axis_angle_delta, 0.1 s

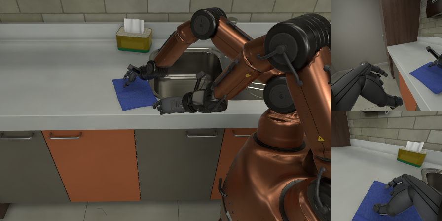R 561 -573 929, 67 5 -74, 9 -100 2, 29, tips 13 11 104, 13 68 105, 5 36 62, -8 34 55. L 387 -255 1051, 22 -63 -74, -97 -22 -9, 40, tips 13 -3 105, 13 -75 105, 6 -36 62, -9 -34 55. Camera 409 463 1665, -3 -75 -66, -100 3 1

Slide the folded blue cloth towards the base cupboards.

right position: -0.1 0.0 -0.6; gripper: 2.9; thumb: 0.0 0.0 0.0; index: 0.0 0.0 0.0; middle: 0.0 0.1 0.0; ring: 0.0 0.0 0.0
left position: 0.0 0.0 0.0; gripper: 3.9; thumb: 0.0 0.0 0.0; index: 0.0 0.0 0.0; middle: 0.0 -0.1 0.1; ring: 0.0 0.0 0.0
